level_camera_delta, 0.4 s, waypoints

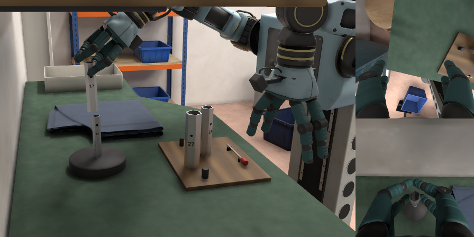R -193 189 877, -70 67 -25, -32 1 95, 0, tips 19 -9 129, 19 4 128, -19 16 131, -19 -16 131. L 196 271 669, 0 100 0, -54 0 84, 112, tips 19 66 131, 19 -66 131, -19 -66 131, -19 66 131. Camera 436, 1 33 94, 100 -3 0

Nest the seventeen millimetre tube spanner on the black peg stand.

R507509502500499500503t500497501i500504501m500495498r500505498 L500500500500500500500
